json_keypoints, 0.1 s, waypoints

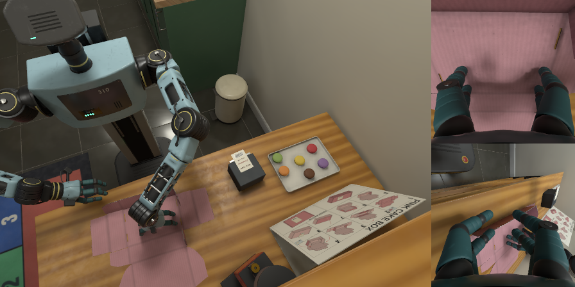R 331 -124 889, 7 71 -70, 6 70 72, 30, tips 18 -24 131, 19 23 131, -19 23 131, -19 -23 131. L 509 36 818, -1 0 -100, 8 100 0, 112, tips 18 66 131, 19 -66 131, -19 -66 131, -19 66 131. Base. Camera 731 173 1795, -43 18 -89, 37 93 2
{"right": {"points": [323.1, -209.5, 972.4, 329.8, -141.4, 870.7, 332.8, -106.4, 906.7], "thumb": [18.5, -23.6, 131.4], "index": [18.6, 22.9, 131.3], "middle": [-18.6, 23.2, 130.9], "ring": [-18.6, -22.9, 131.0]}, "left": {"points": [510.0, 35.6, 937.6, 514.0, 101.7, 817.8, 503.2, -29.6, 817.5], "thumb": [18.5, 65.8, 131.0], "index": [18.6, -66.2, 131.1], "middle": [-18.6, -66.3, 131.1], "ring": [-18.6, 66.1, 131.3]}, "base": [0.0, 0.0, 0.000]}

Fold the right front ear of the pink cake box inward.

{"right": {"points": [317.0, -211.8, 969.1, 323.6, -141.4, 868.9, 326.5, -107.1, 906.0], "thumb": [18.5, -23.7, 131.4], "index": [18.6, 23.2, 131.4], "middle": [-18.6, 23.7, 131.3], "ring": [-18.6, -23.4, 131.4]}, "left": {"points": [509.6, 35.7, 915.6, 513.9, 101.7, 795.7, 503.2, -29.6, 795.5], "thumb": [18.4, 65.0, 130.5], "index": [18.6, -66.4, 131.0], "middle": [-18.6, -66.5, 131.0], "ring": [-18.6, 65.6, 131.1]}, "base": [-0.1, 0.1, 0.000]}
